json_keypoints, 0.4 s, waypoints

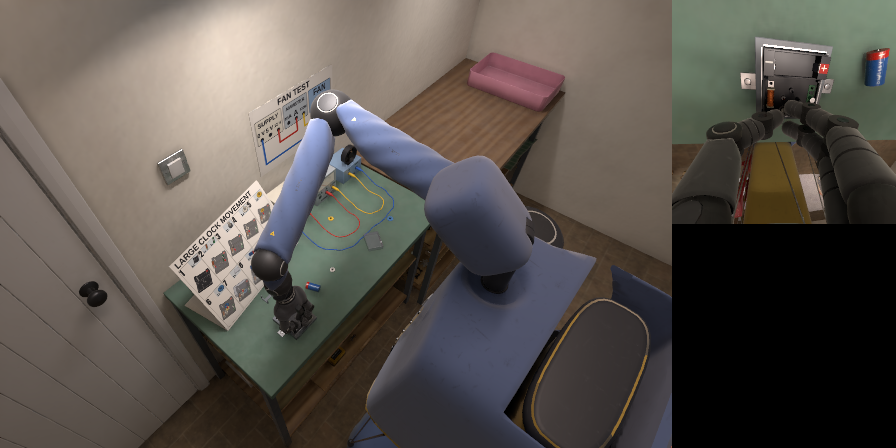R 504 71 54, -6 -14 -99, 7 -99 14, 0, tips 0 -12 176, 15 10 178, -15 8 178. Base. Camera 2 434 1233, 44 -48 -76, -74 -68 -1
{"arm": {"points": [511.4, 88.4, 172.5, 503.6, 81.2, 52.6, 505.0, 61.4, 55.3], "thumb": [0.0, -12.1, 176.4], "index": [15.2, 9.8, 178.4], "middle": [-15.2, 8.1, 177.6]}, "base": [0.0, 0.0, 0.000]}

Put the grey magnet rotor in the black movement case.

{"arm": {"points": [511.4, 88.3, 170.5, 503.6, 81.2, 50.6, 505.0, 61.4, 53.3], "thumb": [0.0, -11.4, 175.9], "index": [15.2, 7.7, 178.4], "middle": [-15.2, 7.8, 178.5]}, "base": [-0.1, 0.6, 0.000]}
